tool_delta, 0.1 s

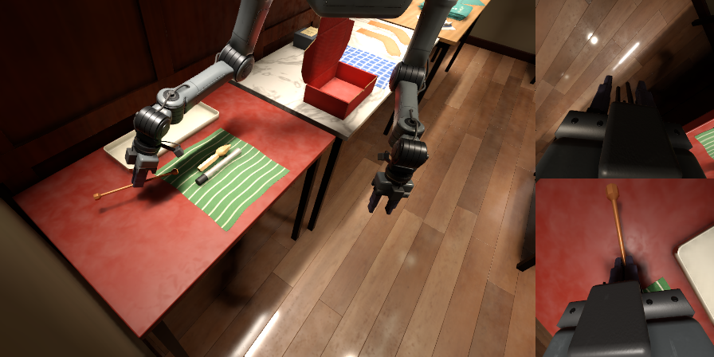R -346 677 560, -37 90 -21, -49 0 87, 7. L 386 702 514, -4 99 -13, -100 -4 5, 44. Base. Camera 746, 5 75 66, 100 -6 0

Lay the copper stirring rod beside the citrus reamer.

R455516480503500491494 L491543496498506507490 B500500500
